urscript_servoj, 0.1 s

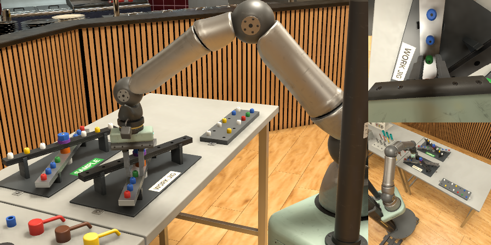R joints -45 33 -5 92 3 55 72, 451 373 857, 0 0 -100, 54 84 0, 25. Torso joints 409. Base. Camera -646 965 1422, 78 -54 -33, -58 -81 -4
servoj([-0.7936, 0.5802, -0.0788, 1.6049, 0.0516, 0.9599, 1.2640])
rq_move(198)
set_torso([0.409])
set_base([0.000, 0.000, 0.0000])

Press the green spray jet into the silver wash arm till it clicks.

servoj([-0.7941, 0.5710, -0.0794, 1.5988, 0.0507, 0.9750, 1.2647])
rq_move(186)
set_base([0.000, 0.000, 0.0001])
